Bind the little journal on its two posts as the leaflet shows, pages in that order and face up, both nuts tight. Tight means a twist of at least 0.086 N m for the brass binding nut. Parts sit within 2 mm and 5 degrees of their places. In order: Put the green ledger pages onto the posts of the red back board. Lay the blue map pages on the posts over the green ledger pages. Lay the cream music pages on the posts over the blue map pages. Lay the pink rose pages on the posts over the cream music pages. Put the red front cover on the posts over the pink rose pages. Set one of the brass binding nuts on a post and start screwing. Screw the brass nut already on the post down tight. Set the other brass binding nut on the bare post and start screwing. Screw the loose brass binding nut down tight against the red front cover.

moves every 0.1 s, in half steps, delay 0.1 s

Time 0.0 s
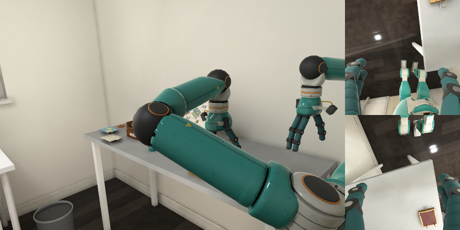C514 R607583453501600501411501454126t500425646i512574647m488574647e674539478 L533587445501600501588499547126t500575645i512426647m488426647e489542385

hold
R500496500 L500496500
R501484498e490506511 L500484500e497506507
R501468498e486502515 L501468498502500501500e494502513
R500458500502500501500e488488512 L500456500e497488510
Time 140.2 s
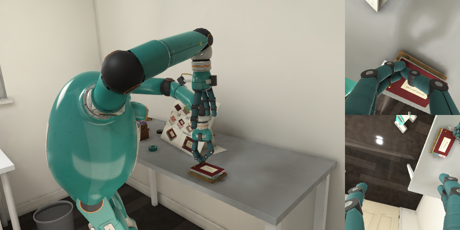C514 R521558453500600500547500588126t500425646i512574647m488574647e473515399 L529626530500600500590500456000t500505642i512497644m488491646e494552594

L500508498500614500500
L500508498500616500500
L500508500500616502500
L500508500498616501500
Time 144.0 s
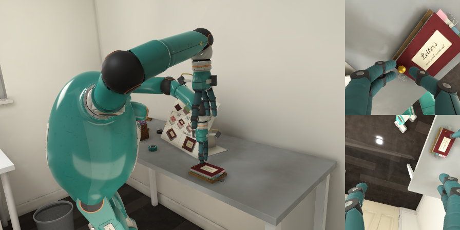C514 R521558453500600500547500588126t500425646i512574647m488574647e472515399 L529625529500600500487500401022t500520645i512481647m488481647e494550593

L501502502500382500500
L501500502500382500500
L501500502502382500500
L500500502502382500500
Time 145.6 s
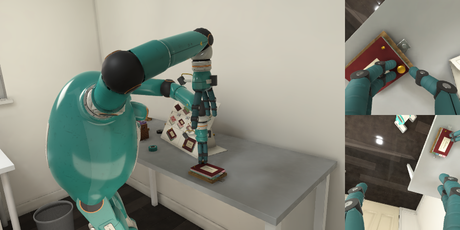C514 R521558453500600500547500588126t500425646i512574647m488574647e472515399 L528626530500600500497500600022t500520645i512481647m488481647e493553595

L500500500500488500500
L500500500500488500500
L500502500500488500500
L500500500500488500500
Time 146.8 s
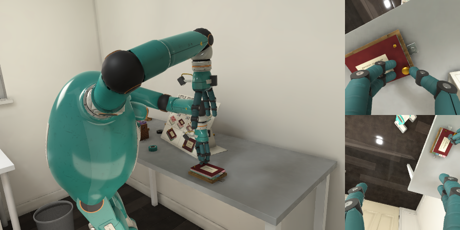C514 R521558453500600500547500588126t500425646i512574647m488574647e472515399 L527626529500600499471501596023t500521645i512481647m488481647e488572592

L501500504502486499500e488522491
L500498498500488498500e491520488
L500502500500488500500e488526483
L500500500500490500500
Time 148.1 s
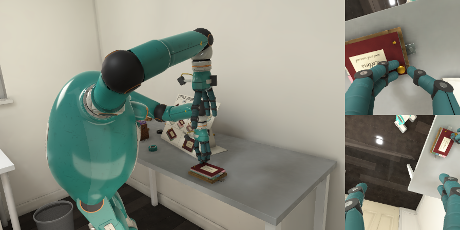C514 R521558453500600500547500588126t500425646i512574647m488574647e472515399 L527626530500600499457500590013t500516646i512486647m488486647e483585588

Lt500495500i500506500m500505500
Lt500494500i500506500m500500499
Lt500495498i500503498m500504498
Lt500494497i500503498m500506498
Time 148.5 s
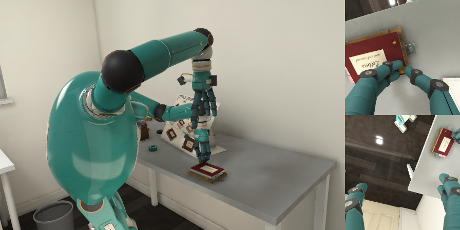C514 R521558453500600500547500588126t500425646i512574647m488574647e472515399 L527626530500600500457500590004t500511646i512493647m488487647e483584588

Lt500493497i500504498m500508498
Lt500495498
L500502500t500496499
Lt500496498
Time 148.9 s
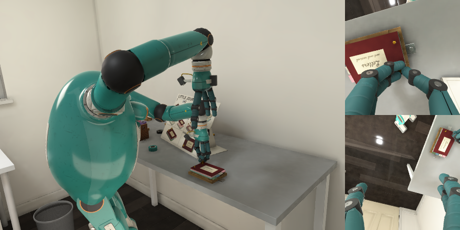C514 R521558453500600500547500588126t500425646i512574647m488574647e472515399 L527626530500600499457500590000t500507644i512496645m488491646e483584588

L500504500500508500500t500496498i500502499m500506498
L500506502500548500500t500495498i500503499m500507498
L501506504500592500500t500495498i500504498m500507497
L501508502500614500500t500494498
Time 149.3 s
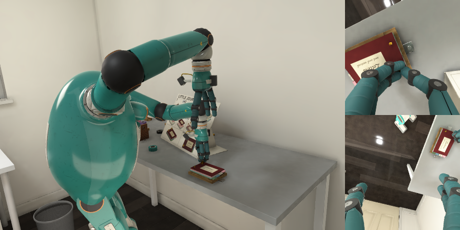C514 R521558453500600500547500588126t500425646i512574647m488574647e472515399 L527626530500600499480501598000t500505643i512496645m488491646e483583589

L501510502502618500500t500494497i500505498m500508497
L501510502501618502500t500493497m500509497
L502510500500620502500e510480509
L502510500500618502500t500491496i500506497m500510496e508484508
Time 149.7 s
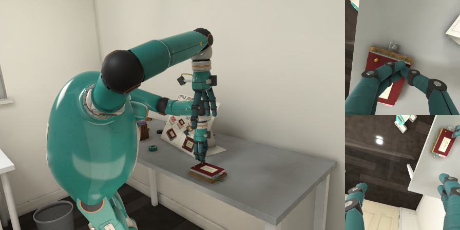C514 R521558453500600500547500588126t500425646i512574647m488574647e472515399 L528625531500600500562500579000t500505643i512497645m488491646e487576592

L502510500500620500500e509482506
L500510500500618500500t500490495i500507497m500511495
L500510500500618500500
L500510500500620502500t500488494i500508496m500512494
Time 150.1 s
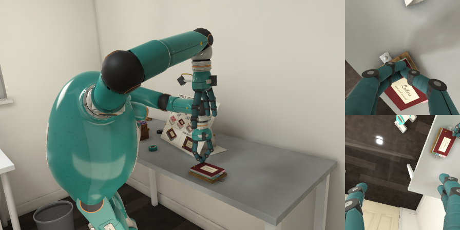C514 R521558453500600500547500588126t500425646i512574647m488574647e473515399 L529625530500600499600500503000t500505643i512498645m488491646e489572594

L498510500501612502500
L498510501502570500500t500487494i500509496m500513494
L498510501500526500500
Lt500486492i500510494m500515493
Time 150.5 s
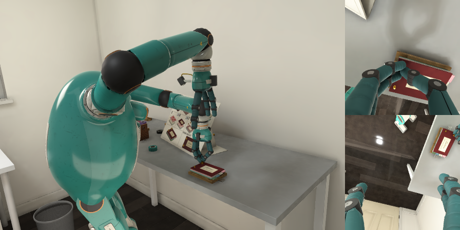C514 R521558453500600500547500588126t500425646i512574647m488574647e472515399 L529625530500600500582500443000t500504643i512498645m488492646e490567594

hold
L497510503501506502500t500485491i500511494m500516492
L498512501502536500500
L498514501502570500500t500483491i500512494m500517492
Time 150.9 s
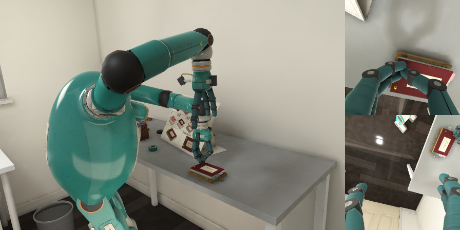C514 R521558453500600500547500588126t500425646i512574647m488574647e473515399 L529625530500600499579500438000t500504643i512498644m488492646e490567594

L496516501500584500500t500482490i500513493m500518491
L496518499500588502500e500502498
L496520499501590502500e499504498
L494522501502590500500
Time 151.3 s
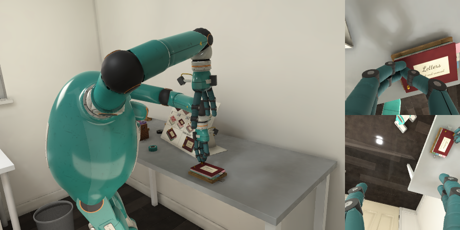C514 R521558453500600500547500588126t500425646i512574647m488574647e472515399 L528625529500600499529499404000t500504643i512498644m488492646e491565594

L494524501500590500500
L493524503500590502500
L493524503501590502500
L493524503502590500500
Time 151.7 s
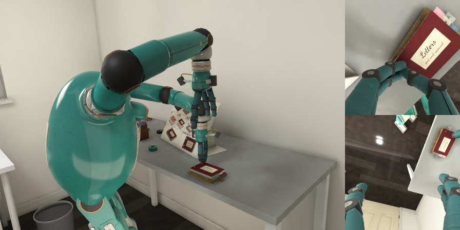C514 R521558453500600500547500588126t500425646i512574647m488574647e473515399 L528625529500600499465499406000t500504643i512498644m488492646e491562594

L493524504500590500500
L493524504500590502500
L495524505501590502500
L494524507501590502500
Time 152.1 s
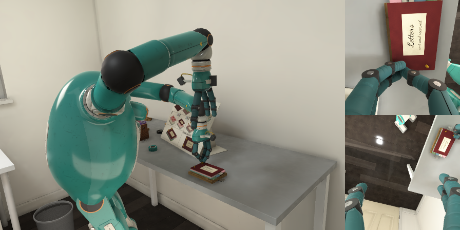C514 R521558453500600500547500588126t500425646i512574647m488574647e473515399 L528625529500600499415500447000t500504643i512498644m488492646e492560595

L494524507500592502500
L494524507500586502500
L496524507501556502500
hold
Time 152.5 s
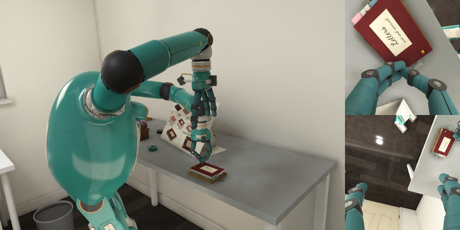C514 R521558453500600500547500588126t500425646i512574647m488574647e472515399 L527625530500600499400500503000t500504643i512497645m488492646e493557595

L497524505502508500500
hold
hold
L497512505t500483490i500514493m500517491
L497502505t500490494i500507496m500510494e497508505
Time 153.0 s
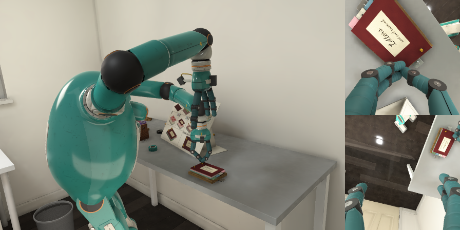C514 R521558453500600500547500588126t500425646i512574647m488574647e472515399 L527625530501600500400501507000t500504643i512497645m488492646e493557595

L497500505t500506500i500493500m500497498
L497498505t500517502i500485501m500488500
Lt500519503i500482503m500487501
L501494502t500514502i500480503m500488501
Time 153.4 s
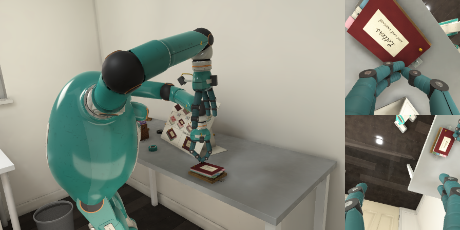C514 R521558453500600500547500588126t500425646i512574647m488574647e472515399 L527625530500600500400500508001t500509643i512494644m488488645e492558596

L502490500i500489502m500495501
L500482500t500501500i500497500
L496470507
L494458517500496502500i500502500m500501500
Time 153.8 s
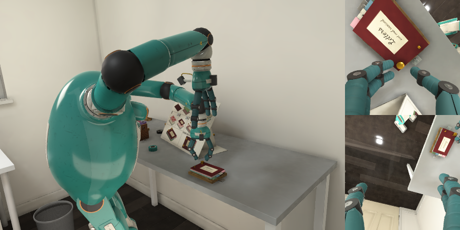C514 R521558453500600500547500588126t500425646i512574647m488574647e472515399 L527622530500600500400500509029t500523645i512476647m488478647e493556596

L489454537500480502500
L483458556500458500500
L478462569500436500500
L477468573500420502500
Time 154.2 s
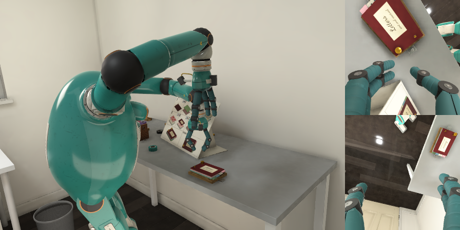C514 R521558453500600500547500588126t500425646i512574647m488574647e472515399 L525613538500600500400500493027t500522645i512478647m488478647e492551605

L476470575500412502500
L476470575501410502500
L476470575501408502500
L477470573502408500500
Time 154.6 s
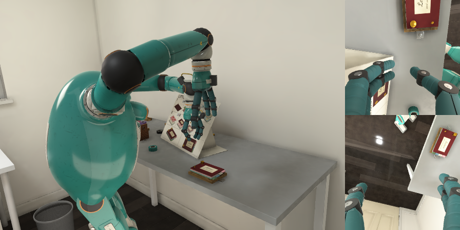C514 R521558453500600500547500588126t500425646i512574647m488574647e472515399 L519605554500600500423500436027t500522645i512478647m488478647e486548621

L476470575502408500500
L479470573500410502500
L479470573500410502500
L476470575502408500500
